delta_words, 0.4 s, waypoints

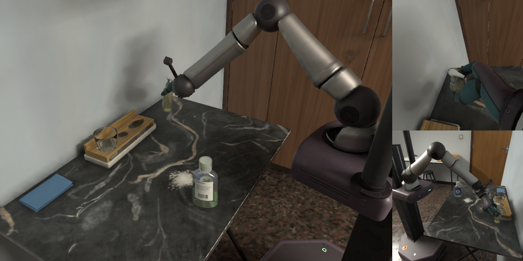R -115 598 1210, -64 61 46, 59 1 81, 31, tips 15 22 124, 24 66 125, 6 70 125, -10 41 57, -22 41 52. Base. Camera 1483, 0 54 84, 100 0 0

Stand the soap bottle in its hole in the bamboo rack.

R left 73 up 37 near 85 tipaway 2 ccw 16 tipleft 5 close 15t501517496i499493498m500491497r499501499l500500500 B500500500
